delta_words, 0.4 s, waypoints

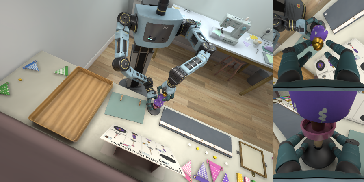R 306 896 401, 34 34 -88, -93 0 -36, 59, tips 19 -38 131, 19 38 131, -19 37 131, -19 -38 131. L 292 670 390, 1 100 0, 52 -1 -86, 35, tips 18 26 131, 19 -25 131, -19 -25 131, -19 25 131. Base. Camera 937, 14 85 51, 99 -16 0

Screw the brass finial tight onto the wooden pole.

R left 1 down 9 tipaway 1 open 1t500500500i500500500m500491499r500510499 L right 9 down 1 near 9 ccw 38 close 1t500500500i500501500m500500500r500501500 B500500500
